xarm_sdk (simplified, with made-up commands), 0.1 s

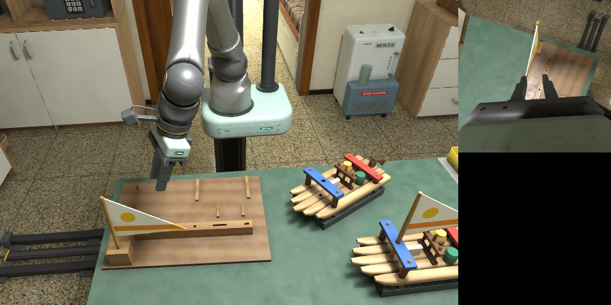R 586 -197 249, 15 -34 -93, -93 -37 -1, 32. Camera 1148 -72 780, -77 4 -64, 7 100 -3
arm.set_servo_cartesian([586.5, -196.6, 248.9, -179.3, -21.9, -68.6])
arm.set_gripper_position(246)

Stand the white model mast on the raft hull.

arm.set_servo_cartesian([595.5, -234.4, 256.7, -179.7, -22.3, -77.5])
